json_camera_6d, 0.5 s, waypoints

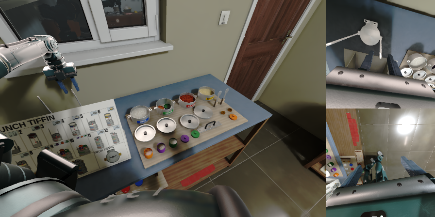R 448 172 160, -1 73 68, 62 54 -57, 110. L -451 -94 641, 0 74 68, 91 -28 31, 40. Base. Head 23 43. Camera 615, 0 -73 -68
{"right": {"position": [0.448, 0.172, 0.160], "rotation": [0.784, -0.419, 0.457, 0.620, 0.538, -0.570], "gripper": 0.110}, "left": {"position": [-0.451, -0.094, 0.641], "rotation": [-0.421, -0.615, 0.667, 0.907, -0.285, 0.310], "gripper": 0.040}, "base": [0.000, 0.000, 0.000], "head": [0.401, 0.750]}

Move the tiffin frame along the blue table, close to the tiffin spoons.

{"right": {"position": [0.449, 0.172, 0.160], "rotation": [0.784, -0.419, 0.457, 0.620, 0.539, -0.570], "gripper": 0.110}, "left": {"position": [-0.451, -0.061, 0.673], "rotation": [-0.421, -0.616, 0.666, 0.907, -0.285, 0.310], "gripper": 0.040}, "base": [0.000, 0.000, 0.000], "head": [0.398, 0.749]}
